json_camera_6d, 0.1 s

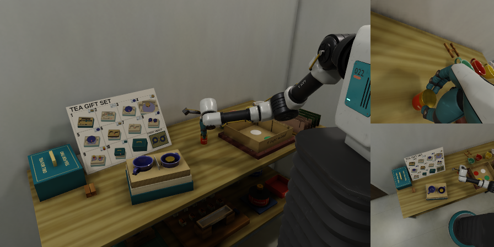R 96 55 1310, 3 89 46, 3 -46 88, 30, tips 15 23 124, 24 68 125, 7 68 125, -9 40 59, -21 39 54. Base. Camera 673, -3 -90 -43
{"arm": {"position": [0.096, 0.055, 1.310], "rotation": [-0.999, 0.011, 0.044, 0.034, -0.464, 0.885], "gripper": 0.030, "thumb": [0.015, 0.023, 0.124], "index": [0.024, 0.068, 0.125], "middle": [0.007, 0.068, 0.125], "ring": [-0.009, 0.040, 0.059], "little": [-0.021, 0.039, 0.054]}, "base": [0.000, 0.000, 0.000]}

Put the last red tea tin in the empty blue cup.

{"arm": {"position": [0.096, 0.048, 1.307], "rotation": [-0.999, 0.015, 0.036, 0.025, -0.463, 0.886], "gripper": 0.015, "thumb": [0.016, 0.032, 0.122], "index": [0.023, 0.063, 0.124], "middle": [0.006, 0.063, 0.124], "ring": [-0.010, 0.041, 0.057], "little": [-0.021, 0.040, 0.052]}, "base": [0.000, 0.000, 0.000]}
